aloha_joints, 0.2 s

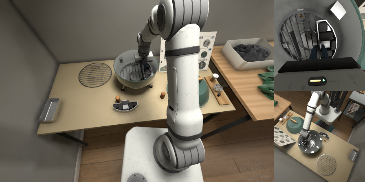R joints -16 34 102 -1 45 6, 577 147 894, 0 -1 -100, 18 -98 1, 14. Torso joints 472. Camera -6 155 1490, 54 3 -84, 6 -100 0
[-0.282, 0.585, 1.780, -0.017, 0.784, 0.108, 0.13, 0.472]

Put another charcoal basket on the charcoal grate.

[-0.285, 0.532, 1.769, -0.017, 0.847, 0.093, 0.48, 0.472]
